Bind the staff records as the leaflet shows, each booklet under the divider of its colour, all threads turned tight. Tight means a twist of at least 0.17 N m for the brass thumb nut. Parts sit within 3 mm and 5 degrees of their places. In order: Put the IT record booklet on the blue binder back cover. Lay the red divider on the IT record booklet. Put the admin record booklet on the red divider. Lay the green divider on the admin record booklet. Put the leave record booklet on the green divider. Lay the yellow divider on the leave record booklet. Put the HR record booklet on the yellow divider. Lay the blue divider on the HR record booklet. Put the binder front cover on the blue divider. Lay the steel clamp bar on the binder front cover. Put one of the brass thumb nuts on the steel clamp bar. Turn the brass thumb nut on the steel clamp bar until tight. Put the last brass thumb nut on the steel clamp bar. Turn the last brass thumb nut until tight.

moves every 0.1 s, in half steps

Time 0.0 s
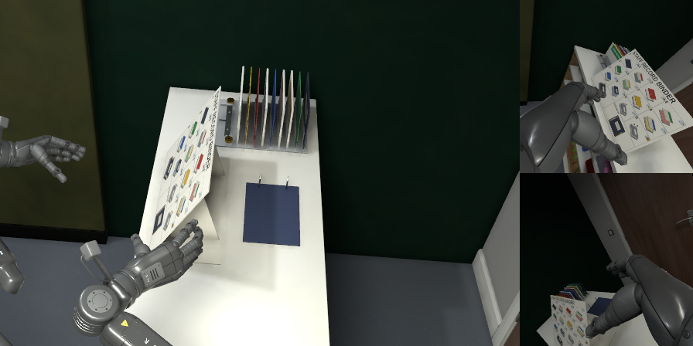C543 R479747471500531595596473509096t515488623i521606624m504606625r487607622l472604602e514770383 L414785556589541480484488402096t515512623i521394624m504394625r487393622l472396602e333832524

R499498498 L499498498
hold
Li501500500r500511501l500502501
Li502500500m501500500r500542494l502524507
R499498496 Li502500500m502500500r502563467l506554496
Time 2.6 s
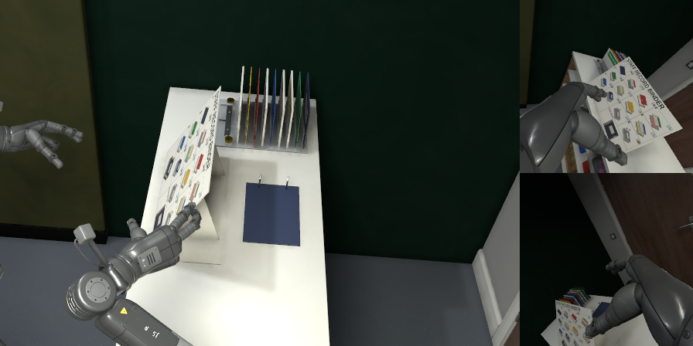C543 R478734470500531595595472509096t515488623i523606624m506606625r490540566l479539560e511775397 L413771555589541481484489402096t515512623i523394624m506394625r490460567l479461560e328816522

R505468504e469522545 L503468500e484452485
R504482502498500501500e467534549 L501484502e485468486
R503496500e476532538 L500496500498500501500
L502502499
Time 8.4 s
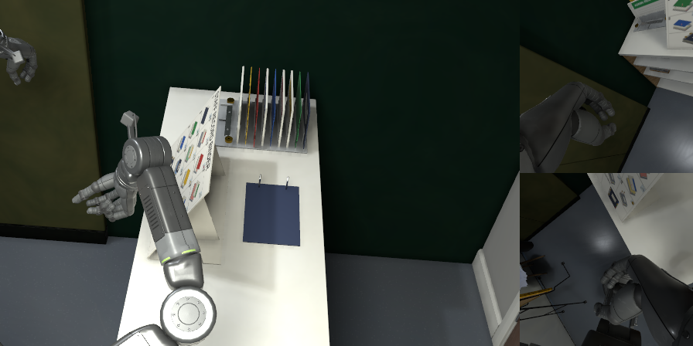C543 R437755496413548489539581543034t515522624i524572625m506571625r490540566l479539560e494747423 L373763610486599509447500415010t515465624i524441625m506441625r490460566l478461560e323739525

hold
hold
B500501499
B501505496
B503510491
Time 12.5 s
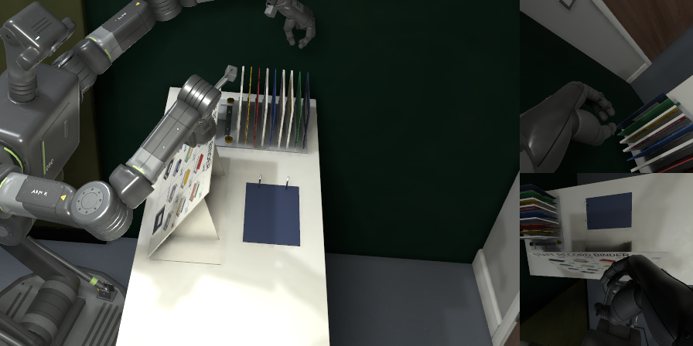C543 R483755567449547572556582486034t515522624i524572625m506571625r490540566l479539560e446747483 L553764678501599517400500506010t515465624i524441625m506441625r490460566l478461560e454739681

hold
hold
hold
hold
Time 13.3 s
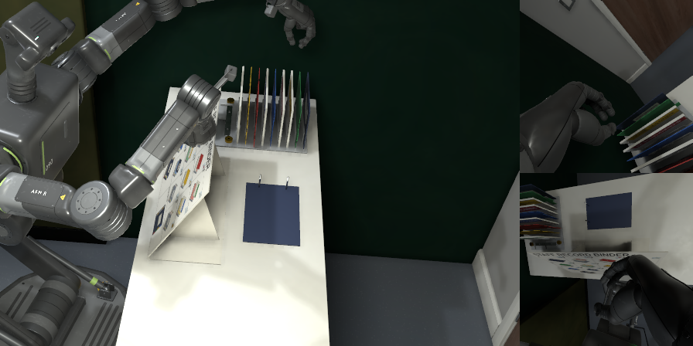C543 R482755567449547572556582486034t515522624i524572625m506571625r490540566l479539560e446747483 L553764678501599517400500506010t515465624i524441625m506441625r490460566l478461560e455739681

L488558504494498499500
L483598510490496500500
L480618513488496501500
L481626512488494501500e473550537
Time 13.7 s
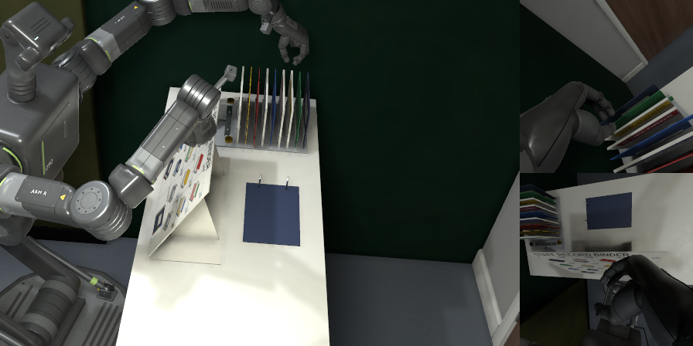C543 R482755568449547572556582486034t515522624i524572625m506571625r490540566l479539560e446747483 L550783680500599510400500504010t515465624i524441625m506441625r490460566l478461560e451747688

L483618508490496500500
L488598501
L493574500
L496542498
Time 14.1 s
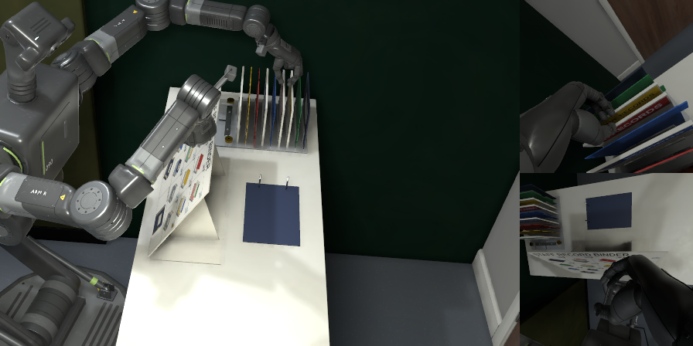C543 R482755567449547572556582486034t515522624i524572625m506571625r490540566l479539560e446747483 L549801680500600507400500502010t515465624i524441625m506441625r490460566l478461560e447754693

hold
hold
hold
hold
L497510500499500496500
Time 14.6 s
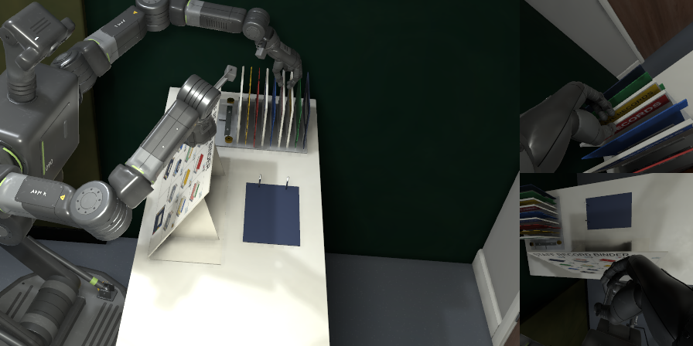C543 R482755567449547572556582486034t515522624i524572625m506571625r490540566l479539560e446747483 L549802680501600507400500502010t515465624i524441625m506441625r490460566l478461560e447755693

L494524499500500493500
L490528500
L490516500500500497500
L492508499
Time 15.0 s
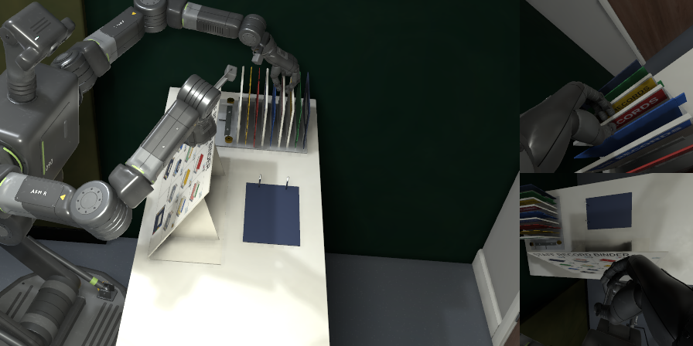C543 R482755568449547572556582486034t515522624i524572625m506571625r490540566l479539560e446747483 L548807681504600507400504502010t515465624i524441625m506441625r490460566l478461560e445757695

L492506499
L494506499
hold
hold
Lt500496500i500504500m500503500
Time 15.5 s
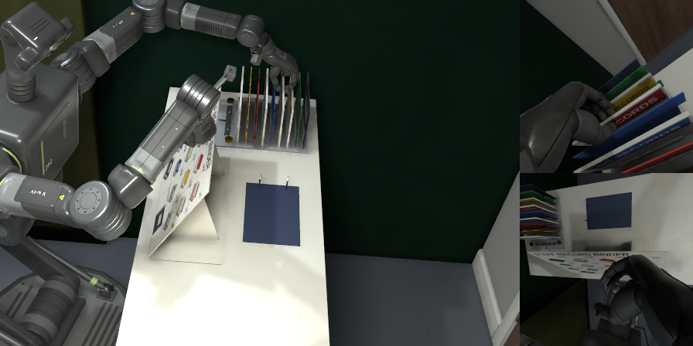C543 R482755567449547572556582486034t515522624i524572625m506571625r490540566l479539560e446747483 L548807681505600507400505502010t515465624i524441625m506441625r490460566l478461560e444758695

hold
Lt500496500i500504500m500503501
Lt500501500i500505500m500498501
Lt500496499i499501500m500499500l501500499
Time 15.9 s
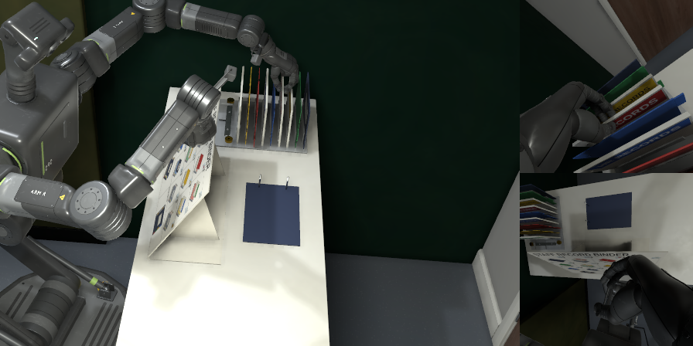C543 R482755567449547572556582486034t515522624i524572625m506571625r490540566l479539560e446747483 L548807681505600507400505502004t515464625i525445626m506444625r490460566l478461560e444758695

Lt501488496i498504498m500504498r500500498l501500498
Lt502480492i497507496m500507496r500500497l501500497
Lt502480492i498510496m500508497r500500497
L496504498i498510496m499508496r500500497l500500497
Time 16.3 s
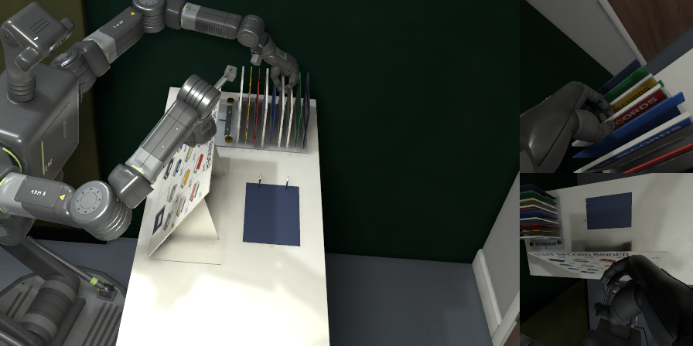C543 R482755567449547572556582486034t515522624i524572625m506571625r490540566l479539560e446747483 L548807681505600507400505502001t515460624i523445625m506444624r490460563l479461557e444758695

Lr500500497
Lr500500497l500500498
Lm500508497r500500497l501499498
hold
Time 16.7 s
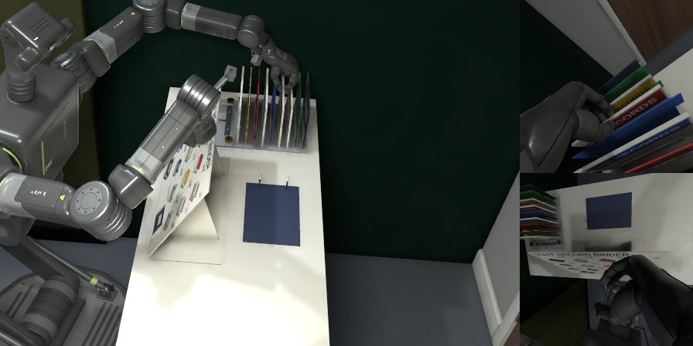C543 R482755567449547572556582486034t515522624i524572625m506571625r490540566l479539560e446747483 L548807680505600507400505502001t515461624i523445625m506445624r490460559l479460554e444758695

Lr500499497l500499498
hold
hold
L494488499r499499499l500499498
L494460499
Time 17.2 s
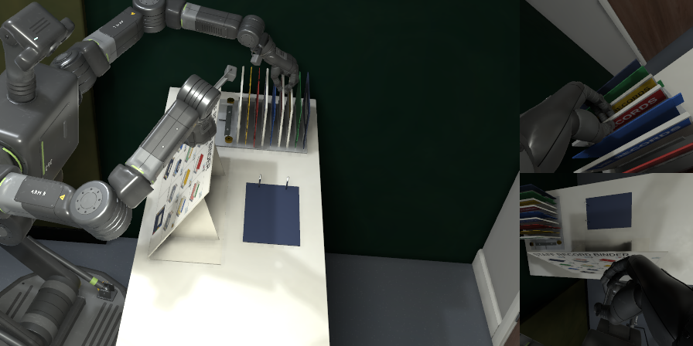C543 R482755567449547572556582486034t515522624i524572625m506571625r490540566l479539560e446747483 L548807681505600507400505502001t515461624i523445625m506445624r490459557l479459552e444758695

L497432500
L499416496r500498499e504474492
L496432495e502478493
L496462498e504484495
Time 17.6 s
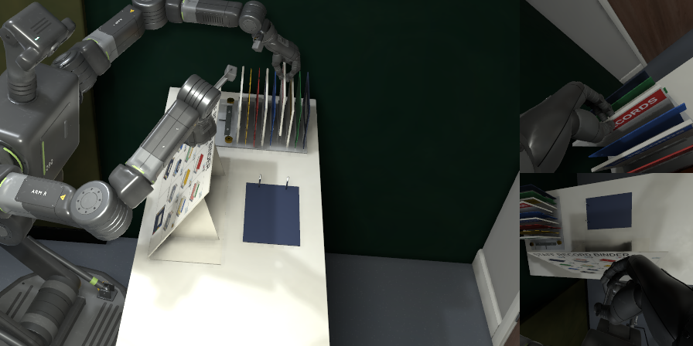C543 R482755567449547572556582486034t515522624i524572625m506571625r490540566l479539560e446747483 L547795681504600507400504502001t515461624i523445625m506445624r490457556l478458551e445754694

hold
L497498500
hold
hold
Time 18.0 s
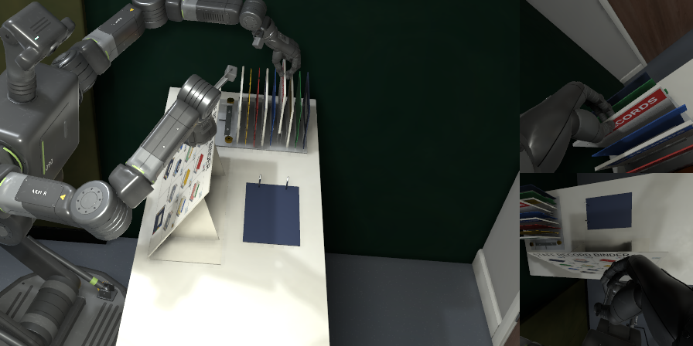C543 R482755568449547572556582486034t515522624i524572625m506571625r490540566l479539560e446747483 L547794681504600507400504502001t515461624i523445625m506445624r490457556l478458551e445754694

hold
hold
hold
hold
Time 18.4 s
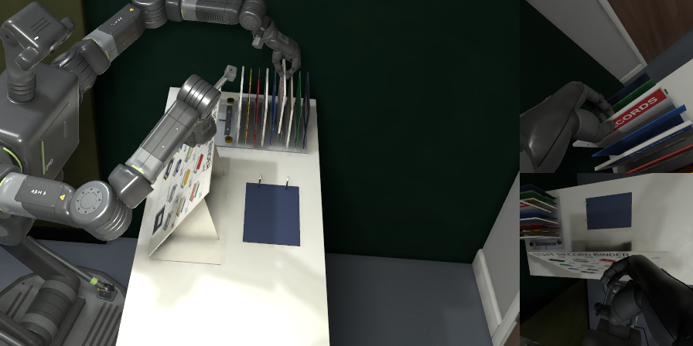C543 R482755567449547572556582486034t515522624i524572625m506571625r490540566l479539560e446747483 L547794681504600507400504502001t515461624i523445625m506445624r490457556l478458551e445754694

hold
R502498513501500504500 L497466492t503481492i498510496m499509495
R506500525501502512500 L496432485t503480492i498511496m499510495
R507500522 L495390476497500500500
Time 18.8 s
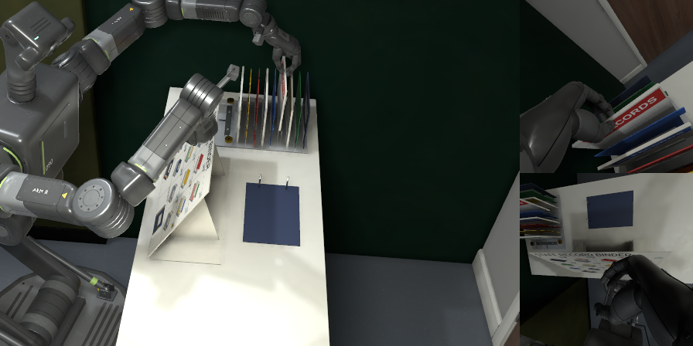C543 R483755570447545572553584486034t515522624i524572625m506571625r490540566l479539560e447747486 L547788680504600507400504502001t515461624i523445625m505445624r490457556l478458551e445752694

L487372472494498505500i498511495
L472358469484494509500e514444472
R495496496 L455362466475490513500e508442474
L436370471463484520500e499448478
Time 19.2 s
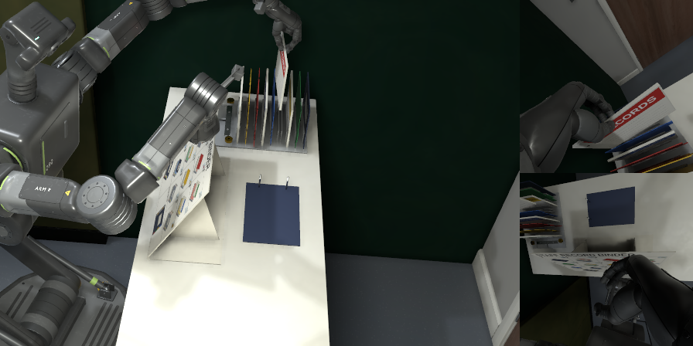C543 R484755571447544572551585486034t515522624i524572625m506571625r490540566l479539560e448747487 L544767675500600500400500500001t515461624i523445625m505445624r490457556l478458551e447743689

L425384473455482526500
L417400475447482529500
L414414472444482529500
L409432465441482529500
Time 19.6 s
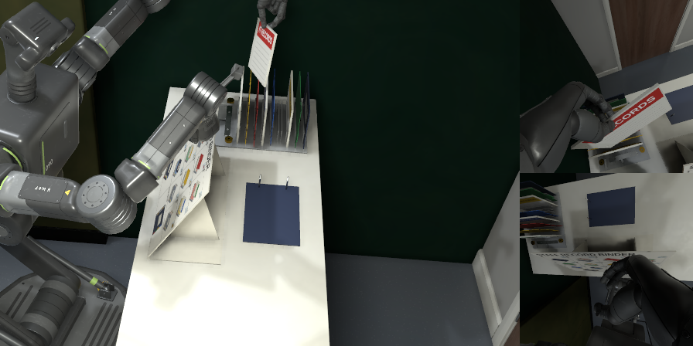C543 R484755571447544572551585486034t515522624i524572625m506571625r490540566l479539560e448747487 L528744668484592464403480490001t515461624i523445625m505446624r490457556l478458551e446737688

L408444456441484529500
L405470443443486530500e461534539
L406494430446488535500t502479491m501508496e459546543
L406526418455492543500
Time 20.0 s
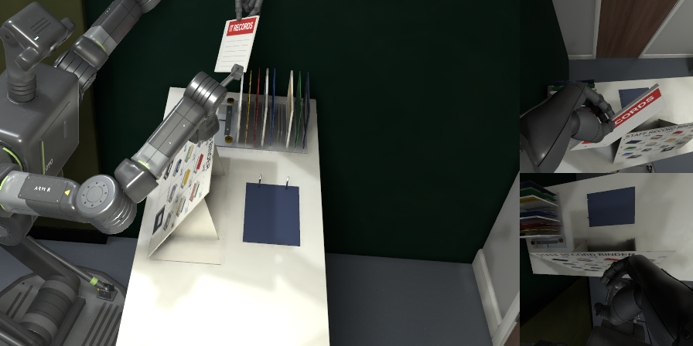C543 R484755571447544572551585486034t515522624i524572625m506571625r490540566l479539560e448747487 L510736656474568432410458492001t515461624i523445625m505446624r490457556l478458551e439742694

L410546410465496553500
L418564406477500562500
L426570410486502565500
L428574414490506567500
